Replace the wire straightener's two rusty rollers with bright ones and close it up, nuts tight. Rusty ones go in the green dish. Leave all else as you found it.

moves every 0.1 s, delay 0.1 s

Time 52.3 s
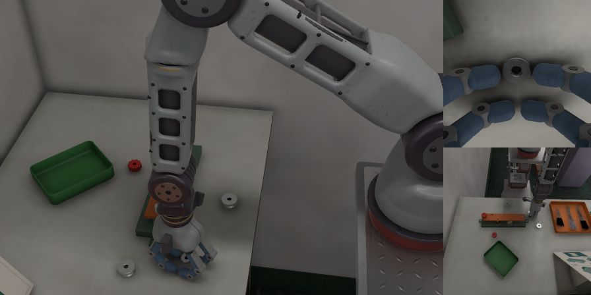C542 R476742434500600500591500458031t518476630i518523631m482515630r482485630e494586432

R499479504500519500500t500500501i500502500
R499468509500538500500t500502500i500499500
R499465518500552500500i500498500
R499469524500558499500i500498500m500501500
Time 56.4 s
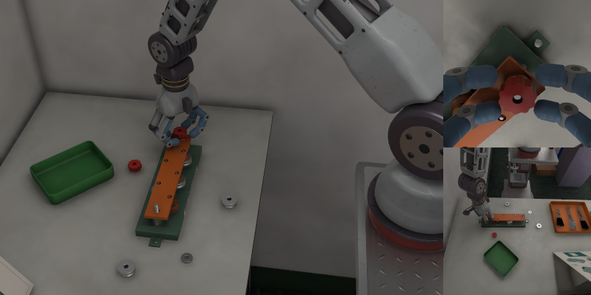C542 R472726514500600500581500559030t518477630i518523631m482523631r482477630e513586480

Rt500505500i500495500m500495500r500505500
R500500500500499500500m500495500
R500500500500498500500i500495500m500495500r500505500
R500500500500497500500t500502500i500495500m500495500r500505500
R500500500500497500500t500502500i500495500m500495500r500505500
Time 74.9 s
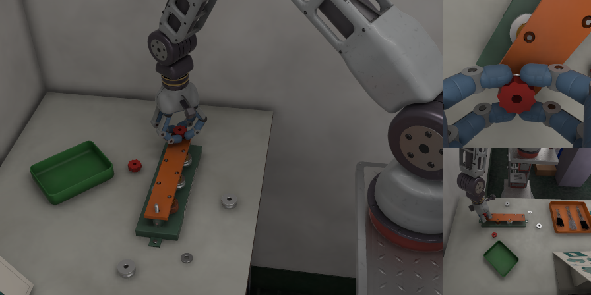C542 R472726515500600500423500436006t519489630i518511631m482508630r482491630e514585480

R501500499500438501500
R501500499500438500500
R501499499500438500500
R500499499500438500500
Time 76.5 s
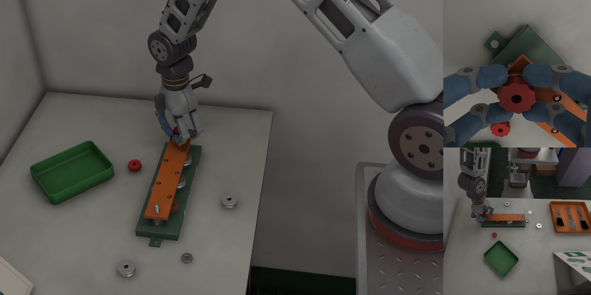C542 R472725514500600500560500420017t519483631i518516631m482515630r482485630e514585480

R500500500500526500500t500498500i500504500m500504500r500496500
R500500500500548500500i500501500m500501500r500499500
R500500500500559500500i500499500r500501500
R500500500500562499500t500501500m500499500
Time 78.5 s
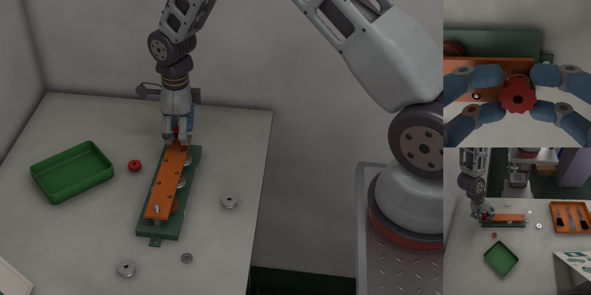C542 R472725514500600500532500595021t519482631i518519630m482518630r482482630e514585480

R500500500500562500500
R500500500500562499500
R500500500500562499500
R500500500500562499500
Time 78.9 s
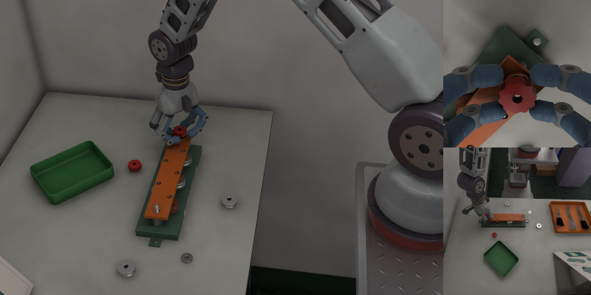C542 R472725514500600500594500535021t519482631i518519630m482518630r482482630e514585480

R500500500501562499500
R500500500501558499500
R500500499500538500500
hold
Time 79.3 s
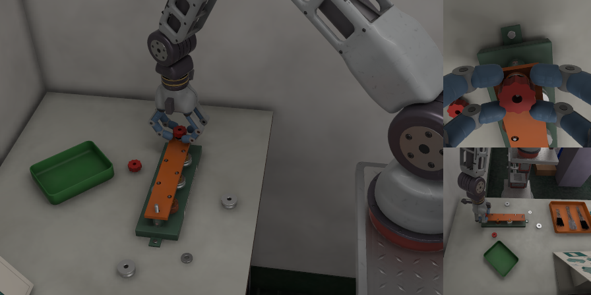C542 R472725514500600500592500461021t519482631i518519630m482518630r482482630e514585480

R500500500
hold
Rt500501500i500498500m500498500r500502500
R500500500500499500500t500504500i500495500m500495500r500505500
R500500500500498500500t500504500
R500500500500498500500t500504500i500495500m500495500r500505500
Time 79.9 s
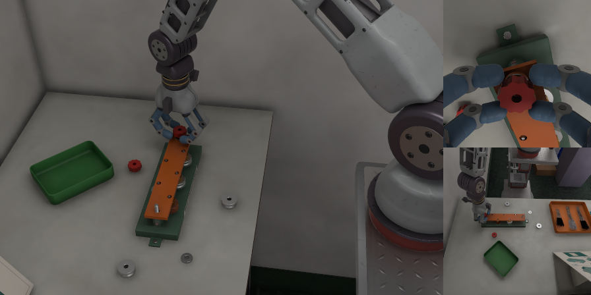C542 R472725514500600500592500460016t519484631i518516631m482516630r482484631e514585480

R500500500500498500500t500503500i500495500m500495500r500505500
R500500500500497500500t500498500i500499500m500495500r500505500
R500500500500493500500i500501500m500495500r500501500
R500500500500474500500t500501498i500497498m500498498r500503498
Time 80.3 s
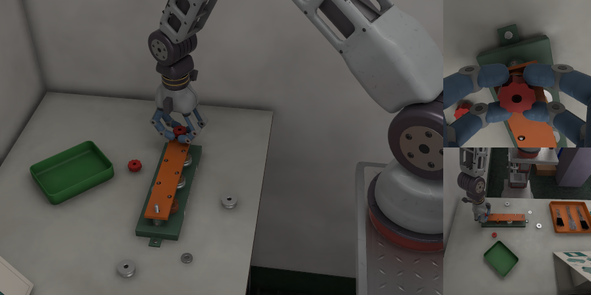C542 R472725514500600500593500464012t519485631i518514631m482511631r482488631e514585480

R500500500500453500500t500505497i500492496m500495496r500506496
R500500501500441500500t500506497i500490495m500494495r500508495
R500499501500438501500m500495497r500506497
R499499501500438501500t500505498i500491495m500494497r500506497
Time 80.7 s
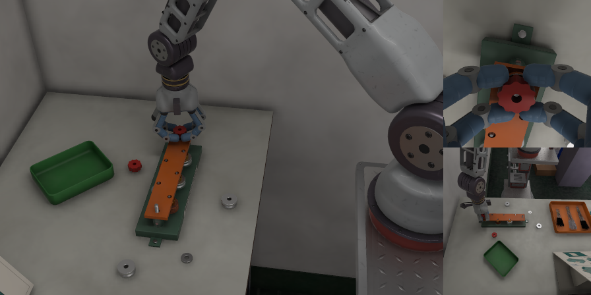C542 R472726514501600500596499529010t519487629i518512630m482508629r482491629e514585480

R499499500500438501500i500490495r500506497
R499499500500438500500t499505497i500489494m500494496r500507496
R499499500500438500500
R499499500500438500500
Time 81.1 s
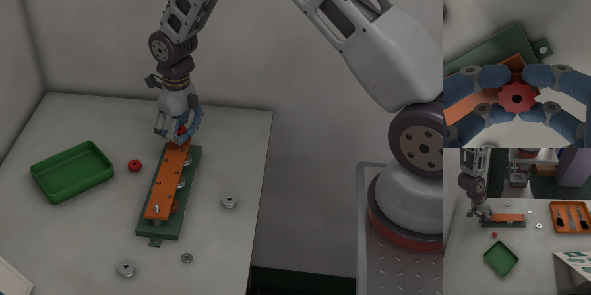C542 R472725515500600500548500588009t519488630i518512630m482508629r482491629e514585480

R499499500500438501500r500506497
R499499500499438501500
R499498499499438500500m500494497
R499499499500437500500
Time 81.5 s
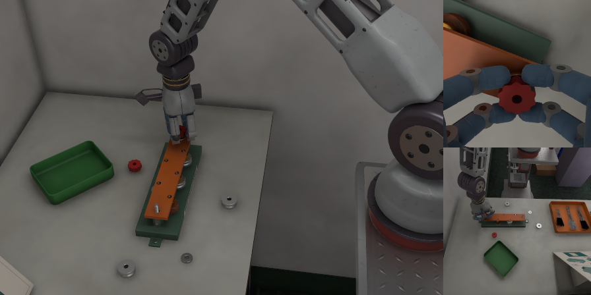C542 R472726515500600500453500588009t518487629i518512630m482508629r482492629e514585480

R499499499500437500500
R500499499500438500500t501507497i500489495m500492496r500509496
R500499499500438500500
R500499499500438501500
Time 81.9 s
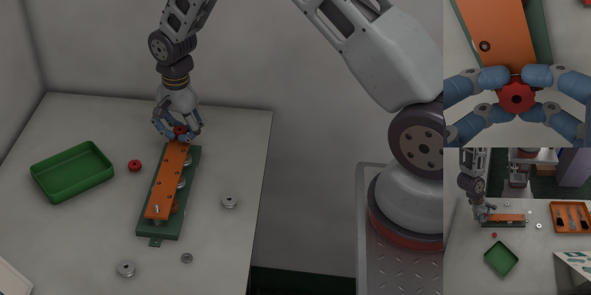C542 R472725515500600500402500519008t518488630i518512630m482508629r482492629e514585480

R500499499500438501500
R500499499500438500500
R500499499500438500500
R500499499500437500500
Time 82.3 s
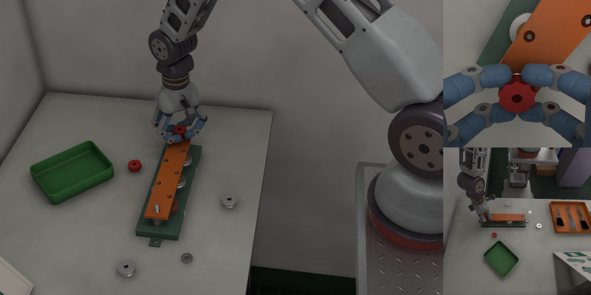C542 R472725515500600500423500436007t519488630i518512631m482507629r482492630e514585480

R501499499500437500500
R501499499500438500500
R501499499500438501500
R501499500500438501500
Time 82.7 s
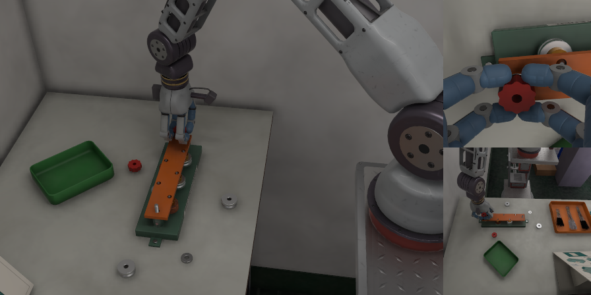C542 R472725515500600500501500400007t519488630i518512631m482507629r482492630e514585480

R501499500500442500500
R501499500500463500500
R501499500500485500500
hold
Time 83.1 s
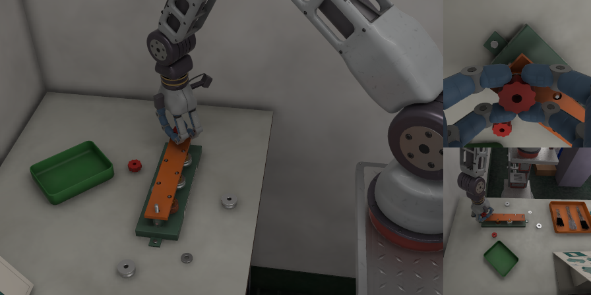C542 R472725514500600500562500422007t519488630i518512631m482507629r482492630e514585480

hold
R500499500500502500500r500508495
Rt500503498i500493496m500497497r500504497
R501499500500503501500t500497500i500501499m500505500r500496500
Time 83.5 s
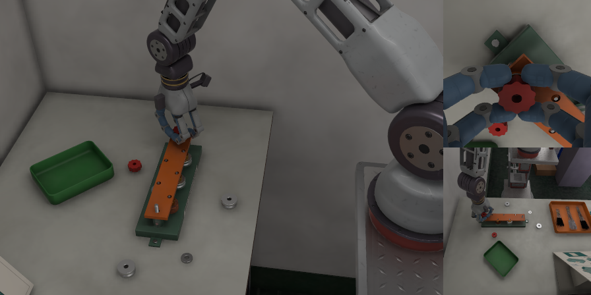C542 R472725514501600500563500422007t519488630i518512631m482507629r482492630e514585480

R501499501500503501500t500494501i500506500m500510501r500490501
R501499501500503500500t500494501i500507500m500511501r500490501
R500500501500507500500t499495500i500507500m500510501r500491501
R500500500500526500500t499498500i500503500m500505501
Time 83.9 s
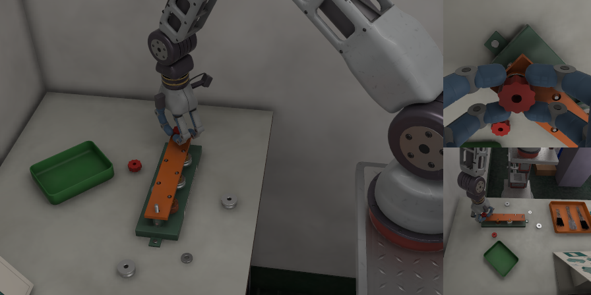C542 R472725515500600500560500420017t519483631i518516631m482515630r482484630e514585480

R500500500500548500500m500501500r500499500
R500500499500559499500i500499500m500499500r500501500
R500500500500562499500
R500500500500562500500
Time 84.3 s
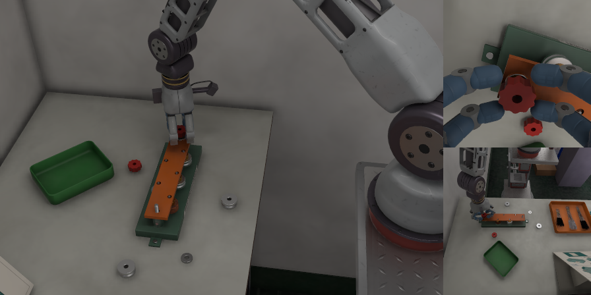C542 R472725514500600500497500400022t518481631i518519631m482519631r482481631e514585480

R500500500500562500500
R500500500500562500500
R500501500500562500500
R500500500500562500500
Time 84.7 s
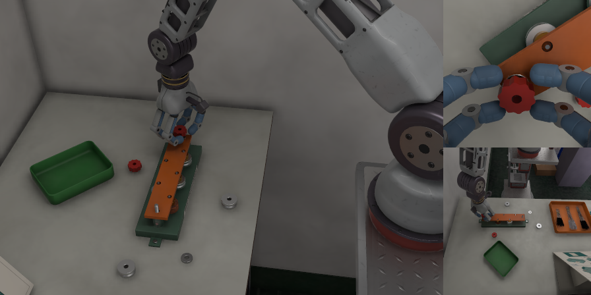C542 R472725515500600500420500440022t518481631i518518631m482519630r482481631e514585480

R500500500500562499500
R500500500500562499500
R500500500500562500500
R500500500500562500500
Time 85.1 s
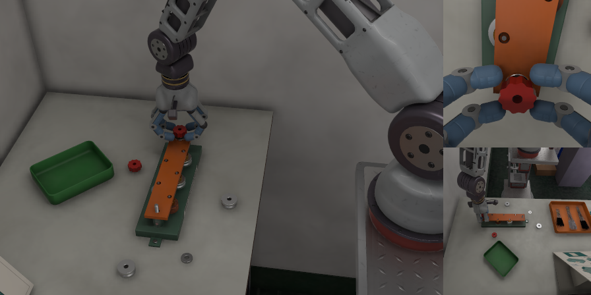C542 R472725515500600500403500523022t518481631i518518631m482519630r482481631e514585480

R500500500500562500500
R500500500500562500500
R500500500500562500500
R500500500500562499500
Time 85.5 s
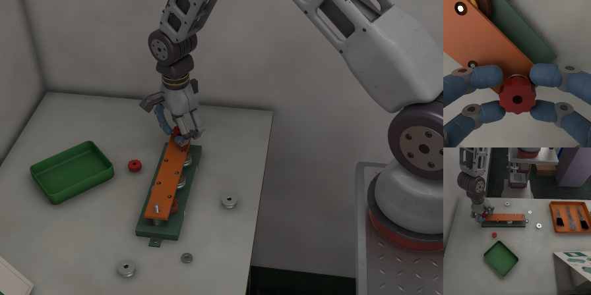C542 R472725515500600500457500590022t518481631i518518631m482519630r482481631e514585480

R500500500500562499500
R500500500500562500500
R500500500500562500500
R500500500500562499500
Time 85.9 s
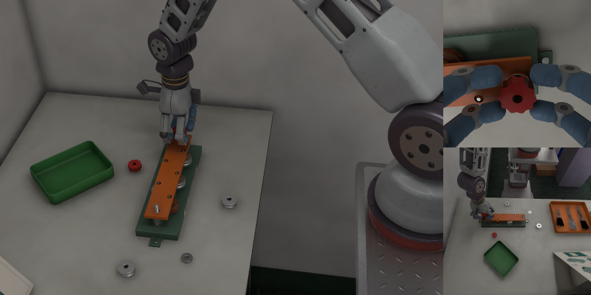C542 R472725515500600500532500595022t518481631i518518631m482519630r482481631e514585480

R500500500500562499500
R500500500500562499500
R500500500500562500500
R500500500501562500500
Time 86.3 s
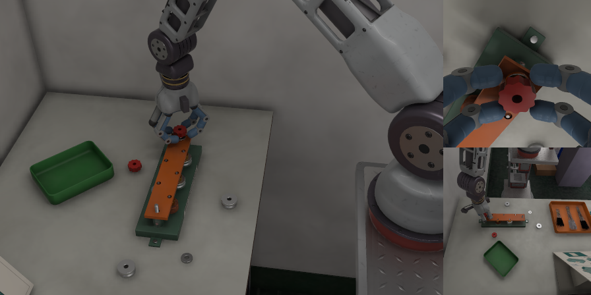C542 R472725515500600500594500535022t518481631i518518631m482519630r482481631e514585480

R500500500501558499500
R500500500500537499500
R500500500500515500500
hold
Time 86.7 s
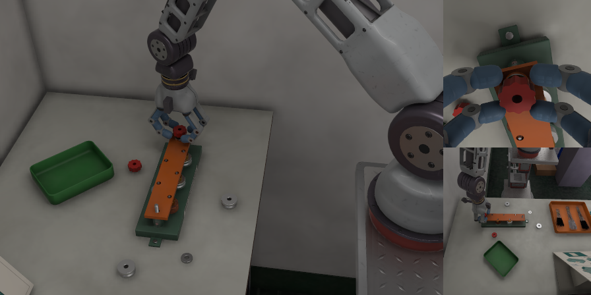C542 R472725515500600500592500460022t518481631i518518631m482519630r482481631e514585480

hold
R500500500499499500500t500502500i500498500m500498500r500502500
R500500500499498500500t500505500i500495500m500495500r500505500
R500500500500497500500i500495500r500505500
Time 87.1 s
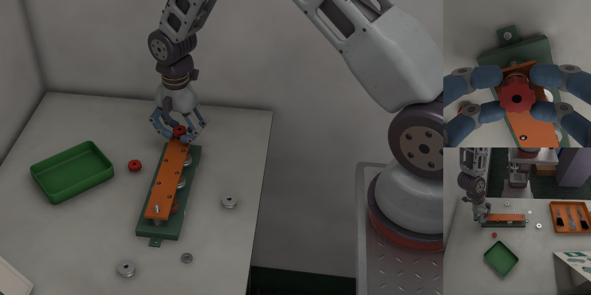C542 R472725515500600500592500460020t518482631i518518631m482518630r482482631e514585480

Rt500504500i500495500m500495500r500505500
R500500500500498500500t500503500i500495500m500495500r500505500
R500500500500494500500t500498500i500498500m500495500r500505500
R500500500500474500500t500499500m500499500r500501500
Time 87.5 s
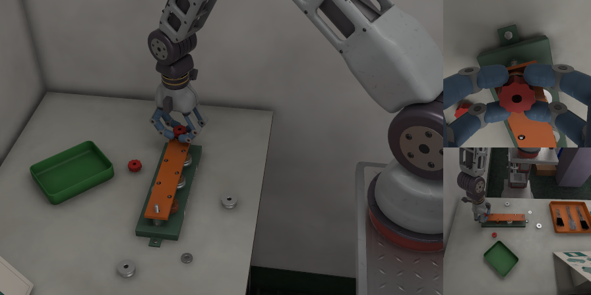C542 R472725515500600500593500463011t518486631i518513631m482513631r482487631e514585480

R500500500500452500500t500502498i500496497m500497498r500504497
R500500500500440501500t500505497i500492495m500495496r500507495
R500500500500438501500t500506497i500491495m500493496r500508495
R500499500500438500500i500491495m500492495r500508495
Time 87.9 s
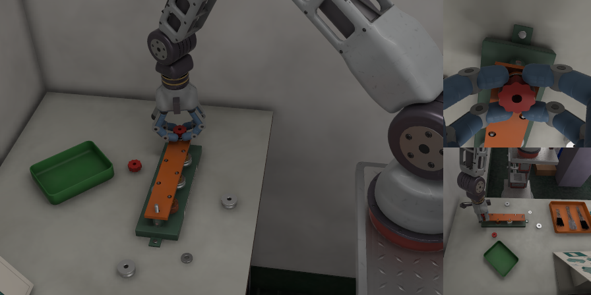C542 R472725514500600500596500529009t518487630i518512630m482511630r482489630e514585480

R499499500500438500500t500505497i500491495r500509495
R499499499500438501500
R500499500500438501500
R500499500500438500500
